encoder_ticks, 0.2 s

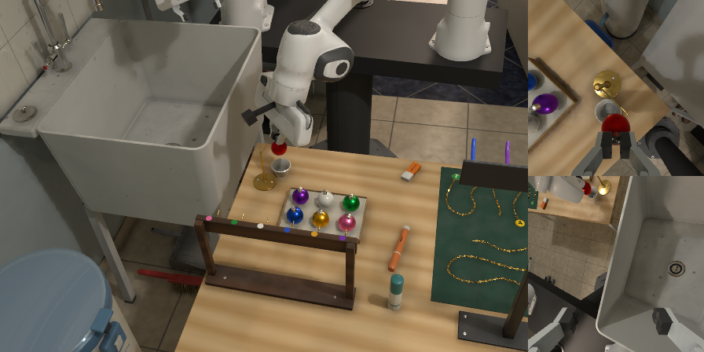R joints 55 -46 -55 157 -24 39 -173, 466 -293 286, 23 39 -89, 30 -90 -31, 80. L joints 6 46 28 92 -29 29 4, 712 -16 111, 25 -22 -94, -66 -75 0, 8. Camera 1678 375 1041, -64 -29 -71, -32 94 -10
2678,1526,1425,3829,1779,2489,77,80,2112,2577,2362,3094,1723,2377,2093,8

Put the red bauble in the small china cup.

2678,1526,1425,3829,1779,2490,77,80,2068,2603,2408,3078,1730,2383,1975,0
